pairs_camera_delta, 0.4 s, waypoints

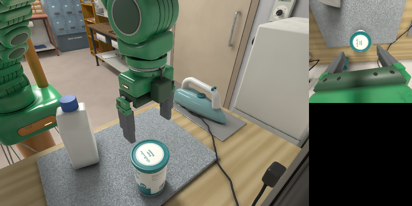R -12 43 374, 1 83 56, 72 -39 57, 94. Camera 467, 0 -83 -56

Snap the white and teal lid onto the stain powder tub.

done
